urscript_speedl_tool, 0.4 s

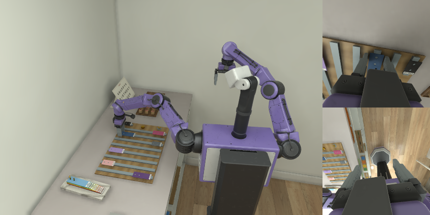R 385 729 1431, 0 100 0, 100 0 -9, 94. L -261 1120 1447, 0 100 0, 20 0 98, 47. Base. Camera 1998, 1 54 84, 100 -1 0

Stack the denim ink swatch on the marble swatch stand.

speedl(in_tool([0.000, 0.000, 0.000, 0.00, 0.00, 0.00]), a=5) # right
rq_move(0) # right
speedl(in_tool([0.001, 0.001, -0.001, 0.00, 0.00, 0.00]), a=5) # left
rq_move(163) # left
set_base([0.000, 0.000, 0.000])
